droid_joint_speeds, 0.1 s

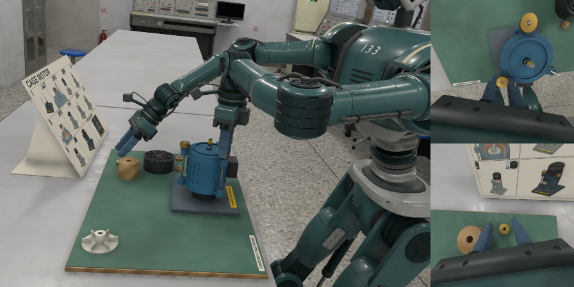R joints 81 31 -110 65 -111 31 37, 680 -204 63, 59 15 -79, 25 -97 1, 40. L joints 84 21 -87 103 -96 92 58, 412 31 174, 0 0 -100, -38 -92 0, 23. Torso joints 428. Base. Camera 571 962 540, -13 -93 -35, -99 10 11

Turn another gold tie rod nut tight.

[0.00, 0.00, 0.00, 0.00, 0.00, 0.00, 0.00, 0.63, 0.04, 0.00, -0.05, 0.00, 0.03, -0.05, -2.10, 0.90, 0.000, 0.000, 0.000, 0.00]
